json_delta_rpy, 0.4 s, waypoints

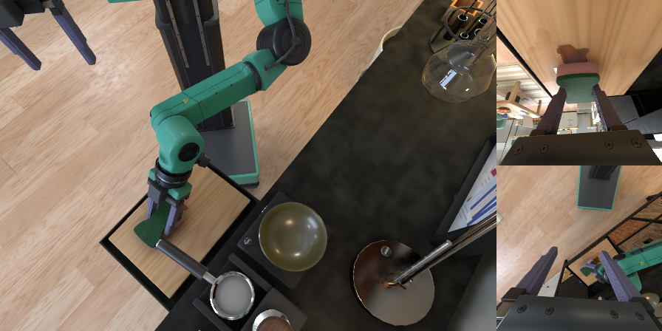R 330 -158 1155, 0 0 -100, 0 100 0, 80. L 547 -76 876, 40 -40 -82, 71 71 0, 45. Camera 713 118 1524, -39 2 -92, 11 99 -2

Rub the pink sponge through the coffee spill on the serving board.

{"right": {"position": {"x": -0.2, "y": -0.5, "z": -0.1}, "rotation": {"roll": -0.1, "pitch": -0.1, "yaw": 0.0}}, "left": {"position": {"x": -34.5, "y": 34.6, "z": -1.8}, "rotation": {"roll": 0.2, "pitch": 0.4, "yaw": 0.0}, "grip": 0.55}}
